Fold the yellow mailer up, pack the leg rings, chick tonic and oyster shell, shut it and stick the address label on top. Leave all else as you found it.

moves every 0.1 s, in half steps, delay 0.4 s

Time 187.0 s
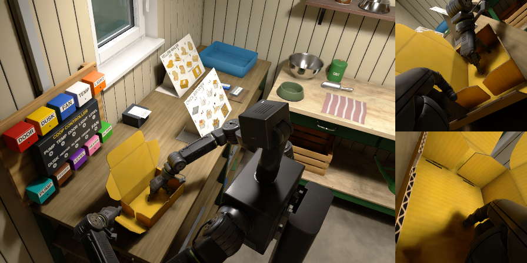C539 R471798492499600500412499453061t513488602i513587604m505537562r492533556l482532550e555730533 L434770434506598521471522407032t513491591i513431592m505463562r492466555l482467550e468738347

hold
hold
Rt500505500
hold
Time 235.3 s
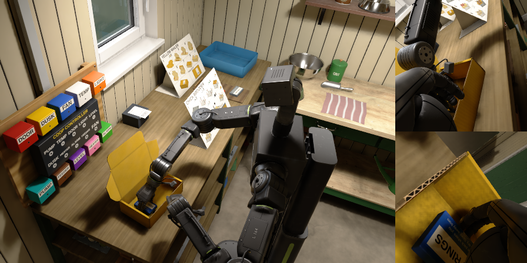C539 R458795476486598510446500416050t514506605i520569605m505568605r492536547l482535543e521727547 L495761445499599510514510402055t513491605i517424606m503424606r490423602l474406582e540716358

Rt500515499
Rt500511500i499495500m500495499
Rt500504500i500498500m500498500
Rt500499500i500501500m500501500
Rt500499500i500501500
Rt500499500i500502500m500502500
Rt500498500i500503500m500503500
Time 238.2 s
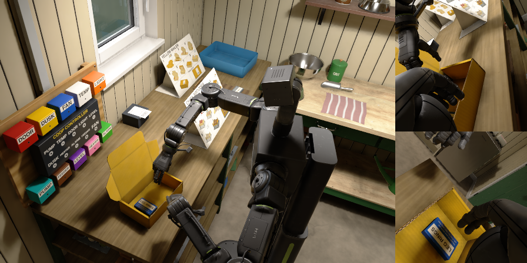C539 R478763495488599506456500410067t512499605i520579605m506579605r492534555l482533550e529710575 L495761445499599510514511402055t513491605i517424606m503424606r490423602l474406582e540716358

R597472593497482491500
R597472593497482491500
R596474588499482490500
R581476574497484491500
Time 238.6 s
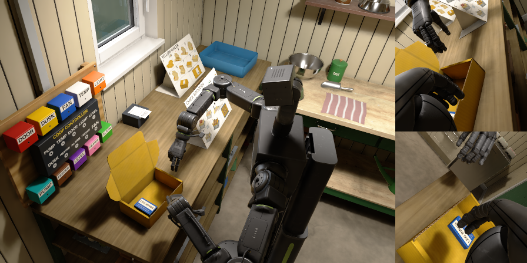C539 R494758510493600503466500406067t512499605i520579605m506579605r492534555l482533550e544707590 L495761445499599510514511402055t513491605i517424606m503424606r490423602l474406582e540716358

R563482558497488491500
R538490536
hold
hold
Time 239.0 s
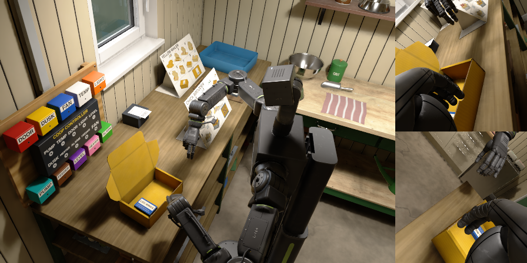C539 R510754525497600501475500403067t512499605i520579605m506579605r492534555l482533550e563705602 L495761445499599510514511402055t513491605i517424606m503424606r490423602l474406582e540716358

hold
hold
hold
B500498500
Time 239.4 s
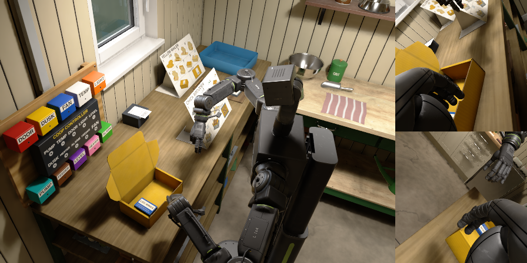C539 R517752531500600500479499402067t512499605i520579605m506579605r492534555l482533550e573705605 L495761446499599510514510402055t513491605i517424606m503424606r490423602l474406582e540716358

B499492499
B497483498
B496474498
B495465497
B493457496
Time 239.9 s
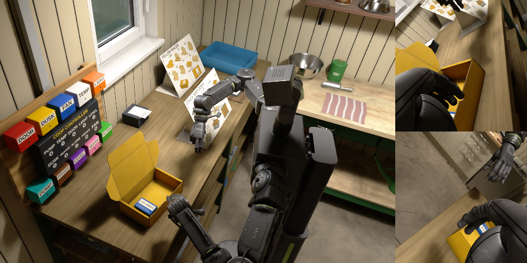C539 R517752531500600500479500402067t512499605i520579605m506579605r492534555l482533550e573705605 L495761446499599510514510402055t513491605i517424606m503424606r490423602l474406582e540716358

B492449495
B491444495
B491439494
B490435494
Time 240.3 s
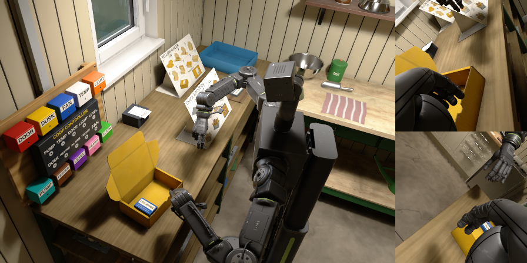C539 R520752541500600500478500402067t512499605i520579605m506579605r492534555l482533550e578705615 L498761455499599511513511401055t513491605i517424606m503424606r490423602l474406582e543717368

B490432494
B489431494
B489431493
B489431493
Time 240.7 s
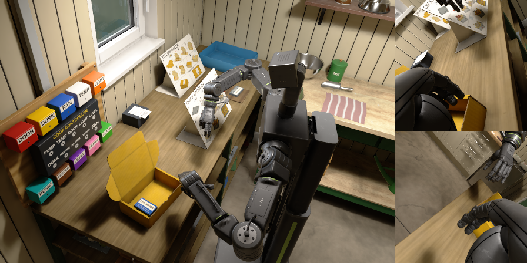C539 R530752564500600500477500403067t512499605i520579605m506579605r492534555l482533550e588705636 L506761478499599510512511401055t513491605i517424606m503424606r490423602l474406582e549716390

B490434494
B490438494
B491443494
B492448495
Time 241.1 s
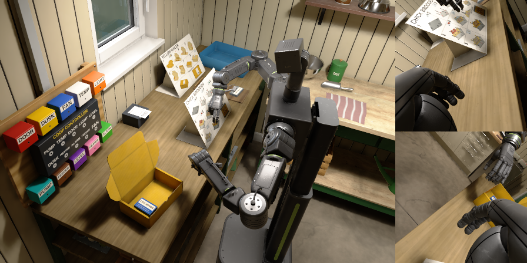C539 R542752592500600500475500403067t512499605i520579605m506579605r492534555l482533550e601705663 L517761507499599510510510401055t513491605i517424606m503424606r490423602l474406582e558716418

B493455496
B494462497
B496471497
B497480498
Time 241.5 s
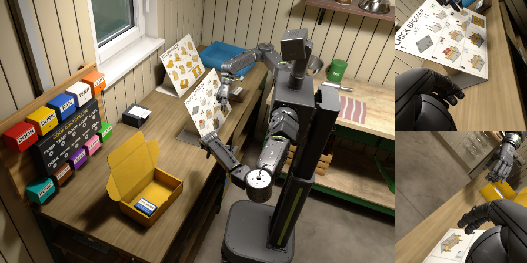C539 R553752618500600499473499404067t512499605i520579605m506579605r492534555l482533550e614705688 L527761534499599510508510401055t513491605i517424606m503424606r490423602l474406582e567716443

B498489499
hold
hold
hold
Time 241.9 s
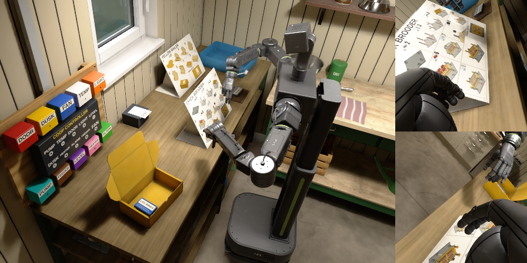C539 R561752635500600499473499404067t512499605i520579605m506579605r492534555l482533550e622705703 L534761550499599510507510401055t513491605i517424606m503424606r490423602l474406582e572716459

hold
hold
hold
hold
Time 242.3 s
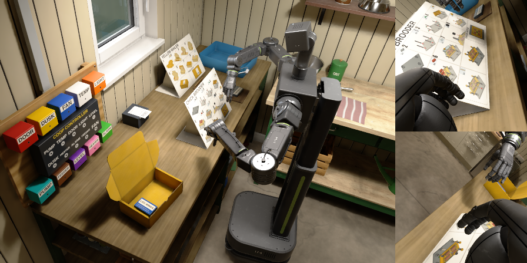C539 R562752637500600500472500404067t512499605i520579605m506579605r492534555l482533550e623705706 L535761552499599510507510401055t513491605i517424606m503424606r490423602l474406582e573716462

hold
hold
R508502520t500502500i500499500m500499500
R518504544501502501500t500507501i500497501m500497500r500500499l500500499
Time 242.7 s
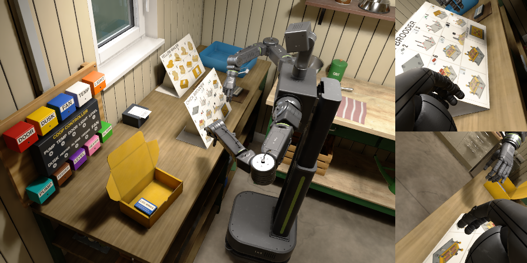C539 R562752637500600500472500404067t512499605i520579605m506579605r492534555l482533550e624705706 L535761553499599510507510401055t513491605i517424606m503424606r490423602l474406582e573716462

R531510582501502504500t500501500i500499500m500499500r500500501l501500500
R540512606501504504500
R546516623503504506500l500500501
R547516628503504506500
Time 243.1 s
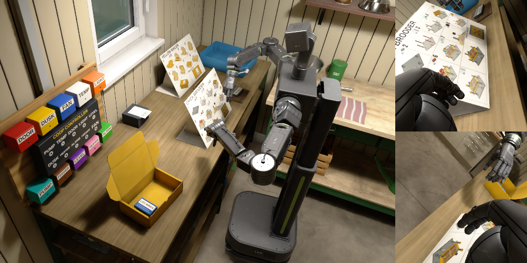C539 R562752637500600500472500404067t512500605i520579605m506579605r492534555l482533550e624705706 L535761552499599510507510401055t513491605i517424606m503424606r490423602l474406582e573716462

R547516630
R546516629503502506500
R541518628504504504500
R536520625504504504500
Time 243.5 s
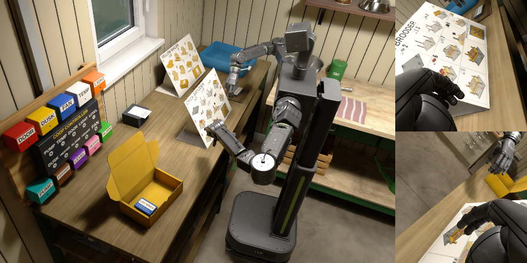C539 R567754653497600500470499404064t512501605i520578606m505578605r492534556l483533550e640705707 L535761553499599510507510401055t513491605i517424606m503424606r490423602l474406582e573716462

R522522622504504504500
R505526616503504506500
R484532609503504506500
R462538602504506507500
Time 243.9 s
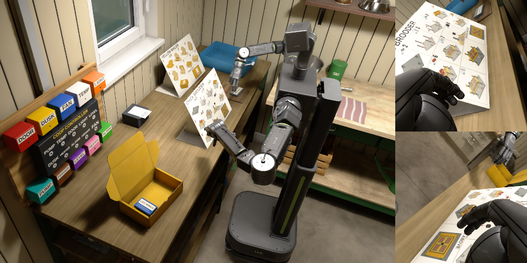C539 R575757675494600501469499405064t512501605i520578605m505578605r492534556l482533550e655703705 L535761553499599510507510401055t513491605i517424606m503424606r490423602l474406582e573716462

R441544594504506507500
R424550589506506509500
R413552583506506509500e394524512
R409554576506506509500
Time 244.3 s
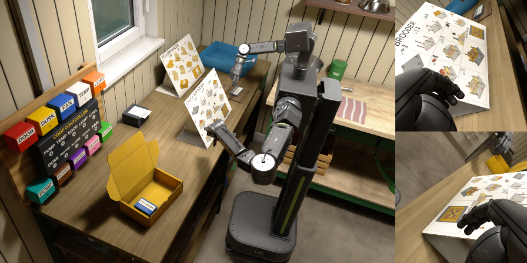C539 R577761695491600502466499406064t512501605i520578605m505578605r492534556l482533550e656703705 L535761553499599510507510401055t513491605i517424606m503424606r490423602l474406582e573716462

R425560560
R447566541506502506500
R472552520
hold
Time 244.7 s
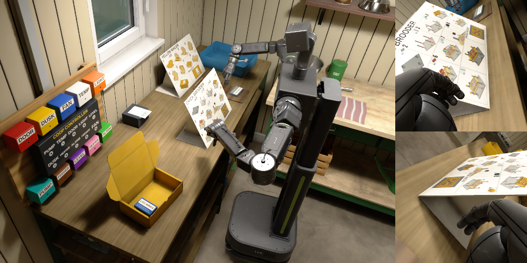C539 R565770711487599504463499407064t512501605i520578605m505578605r492534556l482533550e643706707 L535761553499599510507510401055t513491605i517424606m503424606r490423602l474406582e573716462

hold
hold
hold
hold
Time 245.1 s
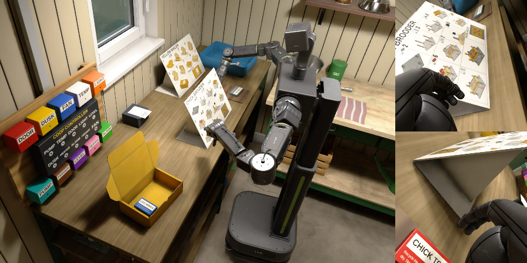C539 R555780720484599506462499408064t512501605i520578605m505578605r492534556l482533550e629711706 L535761553499599510507510401055t513491605i517424606m503424606r490423602l474406582e573716462

hold
hold
hold
hold
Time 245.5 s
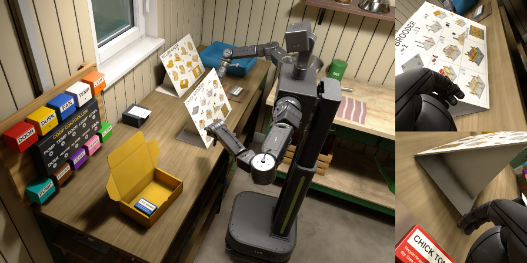C539 R554781720484598507462500408064t512501605i520578605m505578605r492534556l482533550e628712706 L535761553499599510507510401055t513491605i517424606m503424606r490423602l474406582e573716462

R500508497
R497524500
R496544501
R494558506
R497558503
R500550503
R503536500
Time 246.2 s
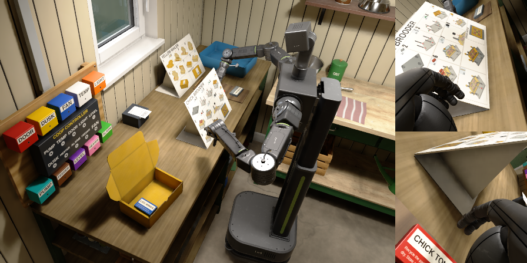C539 R554782720484598507462500408064t512501605i520578605m505578605r492534556l482533550e627712706 L535761553499599510507510401055t513491605i517424606m503424606r490423602l474406582e573716462

R501524499
hold
R501504499
hold
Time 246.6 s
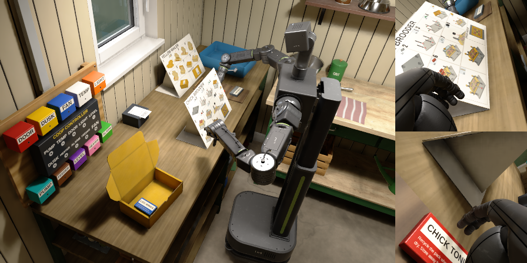C539 R553792720484598507462500408064t512501605i520578605m505578605r492534556l482533550e623717704 L535761553499599510507510401055t513491605i517424606m503424606r490423602l474406582e573716462

hold
hold
Rt500504500i500496500m500495500
hold
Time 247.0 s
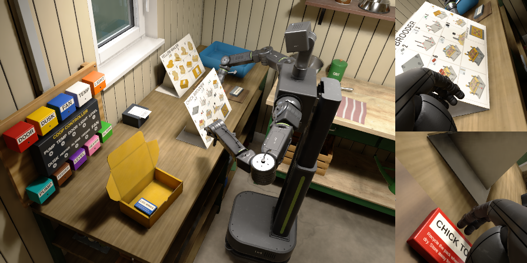C539 R553795721484598507461500408064t512501605i520578605m505578605r492534556l482533550e622719704 L535761553499599510507510401055t513491605i517424606m503424606r490423602l474406582e573716462

Rt500504500i500496500m500495500
Rt500504500i500496500m500495500
Rt500504500i500496500m500495500
Rt500504500i500495500m500495500
Rt500504500i500495500m500495500
Rt500499500i500495500m500499500
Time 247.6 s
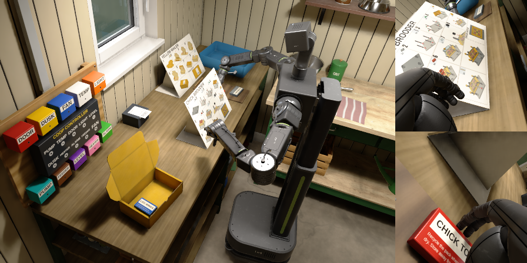C539 R553795721484598507462500408057t513504605i520574605m505573605r492534556l482533550e622719704 L535761553499599510507510401055t513491605i517424606m503424606r490423602l474406582e573716462

Ri500495500
Rt500503500i500499500m500498499
Rt501510500i500498500m500495499r500500498l500500498
Rt501516499i499496500m500493499
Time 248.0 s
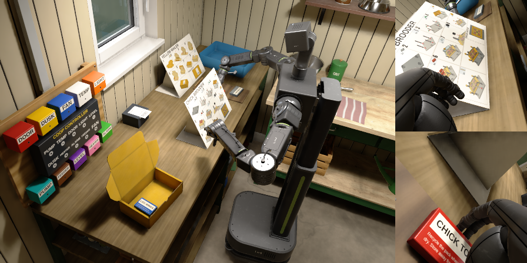C539 R553795721484598507462500408048t513508605i520569605m505568606r492534556l482533550e622719704 L535761553499599510507510401055t513491605i517424606m503424606r490423602l474406582e573716462

R501492499i499495499r500500497l501500498
R501480499t501514498i499493499m500492498l501500498
R503458494t500514498r500500498
R503432486499498499500r500500498l500500498
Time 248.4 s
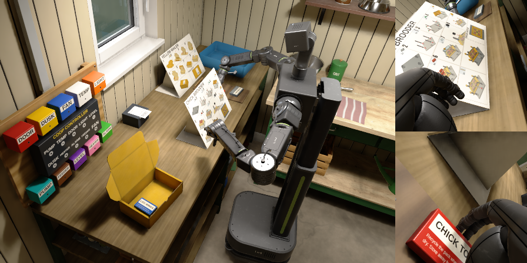C539 R553795721484598507462500408047t513507605i520567606m505567605r492534556l482533550e622719704 L535761553499599510507510401055t513491605i517424606m503424606r490423602l474406582e573716462

R512410472r500500498l500500498e541452516
R524400456499498496500
R546404444499498496500r500500498l500500498
R570416434497496494500
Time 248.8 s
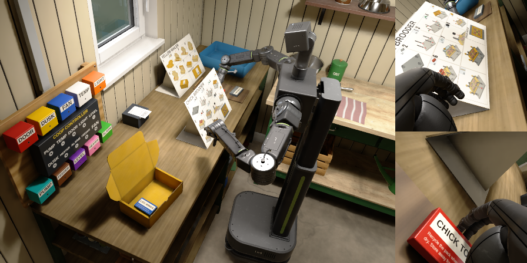C539 R553793720484598507462500408045t513509605i520567605m506566605r492534553l483533547e623718704 L535761553499599510507510401055t513491605i517424606m503424606r490423602l474406582e573716462

R585428430496494493500r499500498l500501498
R592436426496494493500
R584440423496494493500
R571446416496496493500r500501499l500501499
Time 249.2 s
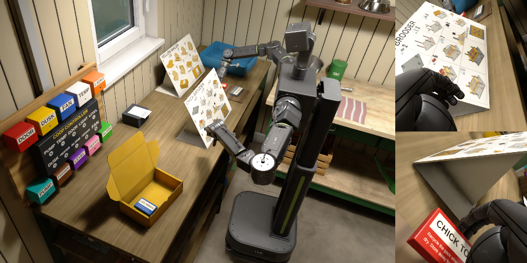C539 R556778714485599507463501407045t513509604i520567605m506566605r492534550l482533545e633709707 L535761553499599510507510401055t513491605i517424606m503424606r490423602l474406582e573716462

R550454406496496493500
R529460398496496493500
R508466388496494493500
R488472383496496493500r500501499
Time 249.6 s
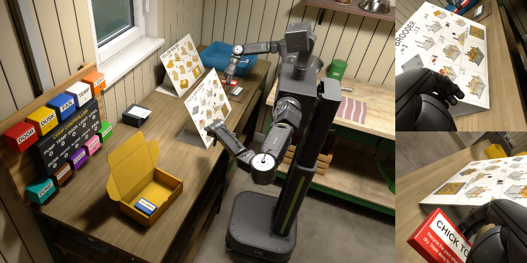C539 R570766703488599505465501406045t513509604i520567605m506566605r491534549l482534544e650704706 L535761553499599510507510401055t513491605i517424606m503424606r490423602l474406582e573716462

R474478374496496493500
R466482371497496494500
R461482370497496494500
R460482368496496496500e407508511
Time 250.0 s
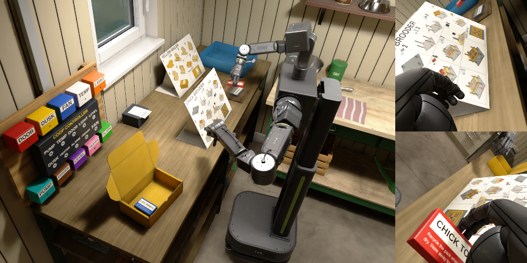C539 R577759686492600504468501405045t513509604i520567605m506566605r492534548l482535543e657703705 L535761553499599510507510401055t513491605i517424606m503424606r490423602l474406582e573717462

R460482368496496496500e394504506
R459482370496496496500
R463484380
R470486401497498497500
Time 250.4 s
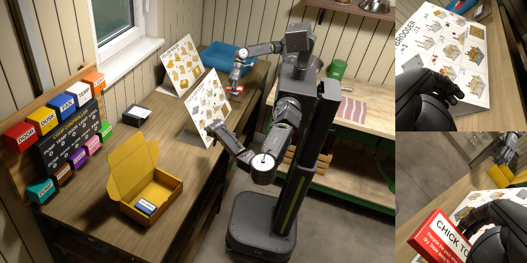C539 R571756665496600503470501405045t513509604i520567605m506566605r492535547l482535543e648704706 L535761553499599510507510401055t513491605i517424606m503424606r490423602l474406582e573717462

R481490432
R492494463
hold
hold
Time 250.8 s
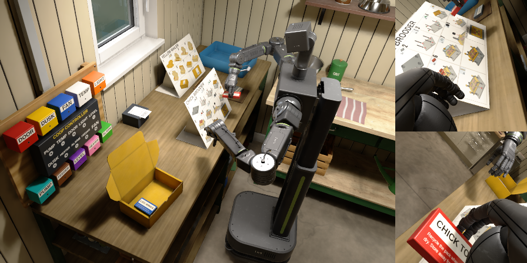C539 R564753644499600501472501404045t513509604i520567605m506566605r492535547l482535543e630705707 L535761553499599510507510401055t513491605i517424606m503424606r490423602l474406582e573716462

R501500499
hold
hold
B501505500
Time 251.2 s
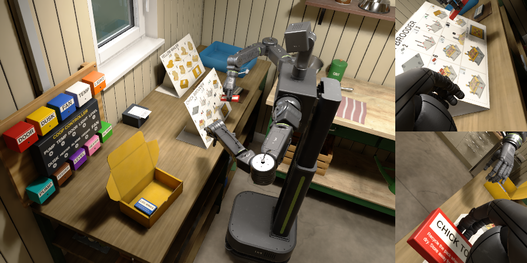C539 R562752635500600500472500404045t513509604i520567605m506566605r492535547l482535543e622705706 L535761552499599510507510401055t513491605i517424606m503424606r490423602l474406582e573716462

B502514501
B504524502
B505533503
B506542504
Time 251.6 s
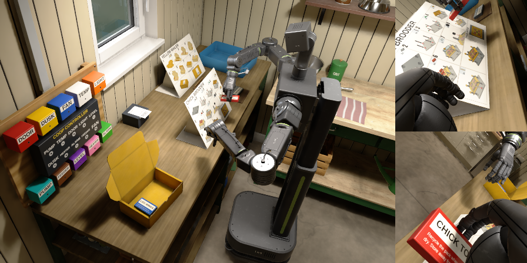C539 R562752635500600500472500404045t513509604i520567605m506566605r492535547l482535543e622705706 L535761552499599510507510401055t513491605i517424606m503424606r490423602l474406582e573716462

B507550504
B509556505
B509561505
B510564505
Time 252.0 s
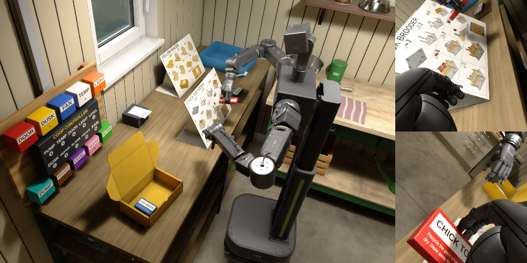C539 R558752627499600500473500404045t513509604i520567605m506566605r492535547l482535543e617705698 L531761545499599510507510401055t513491605i517424606m503424606r490423602l474406582e570716454

B510566505
B510567506
B509566506
B509563505
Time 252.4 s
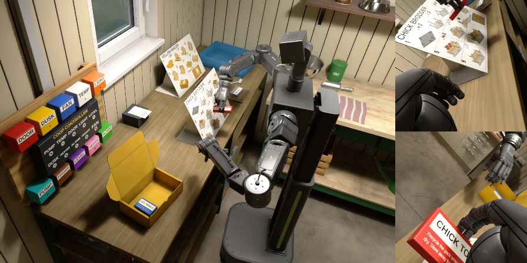C539 R548752605500600500474500403045t513509604i520567605m506566605r492535547l482535543e607705677 L522761522499599510509510401055t513491605i517424606m503424606r490423602l474406582e562716432

B509558505
B508552505
B507545504
B506538503
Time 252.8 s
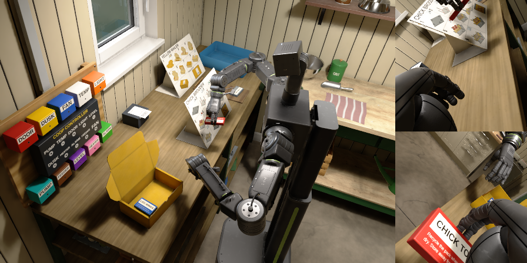C539 R535752577500600500476500403045t513509604i520567605m506566605r492535547l482535543e594705651 L511761494499599510510510401055t513491605i517424606m503424606r490423602l474406582e553716405

B505529502
B503519502
B501509501
hold
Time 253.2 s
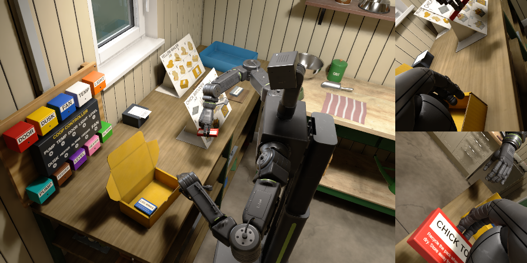C539 R526752555500600500477500403045t513509604i520567605m506566605r492535547l482535543e583705629 L503761472499599511512511401055t513491605i517424606m503424606r490423602l474406582e546716383

hold
hold
hold
hold
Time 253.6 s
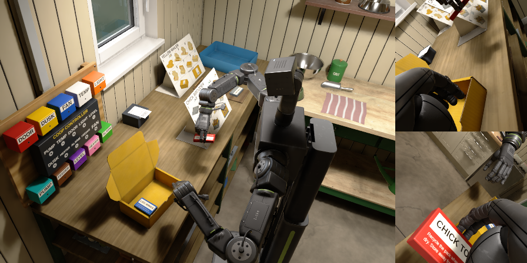C539 R522752546500600500478500403045t513509604i520567605m506566605r492535547l482535543e580705621 L500761462499599511512511401055t513491605i517424606m503424606r490423602l474406582e543716375

hold
hold
hold
R489504486501502501500
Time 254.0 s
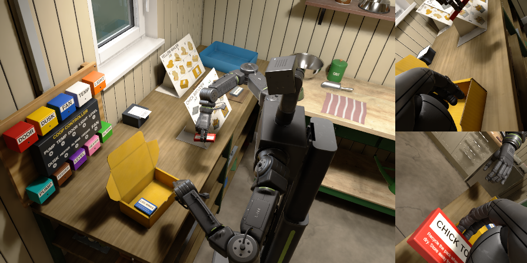C539 R523752547500600500477500403045t513509604i520567605m506566605r492535547l482535543e579705621 L500761464499599510512510401055t513491605i517424606m503424606r490423602l474406582e543716375

R471512467501506504500
R442522442503512506500
R424530423501516507500
R413534412503518509500
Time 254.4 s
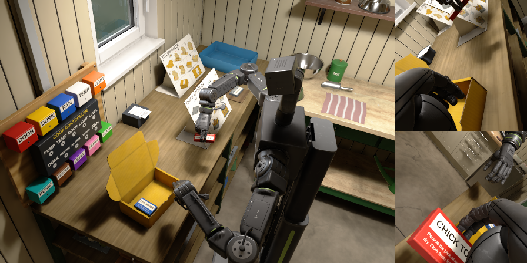C539 R523752547500600500477500403045t513509604i520567605m506566605r492535547l482535543e579705621 L500761463499599510512510401055t513491605i517424606m503424606r490423602l474406582e543716375

R410536406503520509500e385516434
R410536406504520510500e390512428
R410536406503520511500
R409536405503520511500
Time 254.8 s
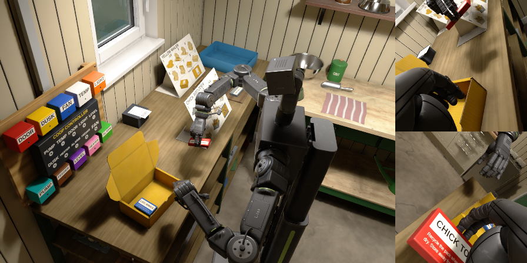C539 R514755539497600501472501404045t513509604i520567605m506566605r492535547l482535543e568707617 L500761463499599510512510401055t513491605i517424606m503424606r490423602l474406582e543716375

R409536405503520511500
R407536406503520511500
R409538407503518511500
R414542413503518511500
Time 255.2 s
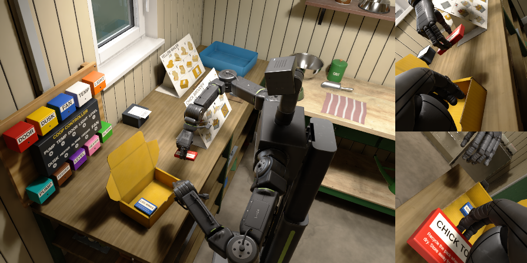C539 R499761524494600504462501408045t513509604i520567605m506566605r492535547l482535543e550709606 L500761463499599510512510401055t513491605i517424606m503424606r490423602l474406582e543716375

R426548422504516510500i501494499m499492498r500501500
R449566446503512509500e471534425
R472584472
R492600491
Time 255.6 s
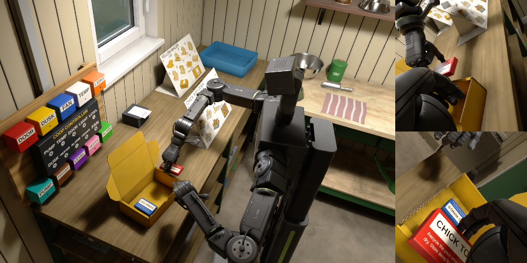C539 R483768508489599507452501412045t513509604i520567605m506566605r492535547l482535543e535714589 L500761463499599510512510401055t513491605i517424606m503424606r490423602l474406582e543716375

R499602501
R503586503
R503564503
R504540501
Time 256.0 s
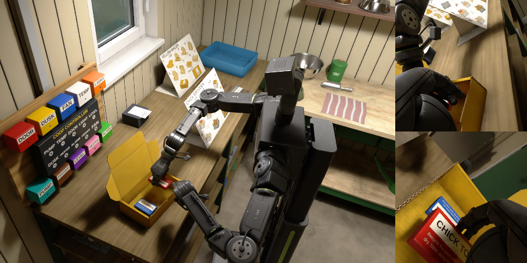C539 R472778497486599510445501416045t513509604i521566605m505566605r492536547l482535543e529720575 L500761463499599510512510401055t513491605i517424606m503424606r490423602l474406582e543716375

R504526501
hold
hold
hold
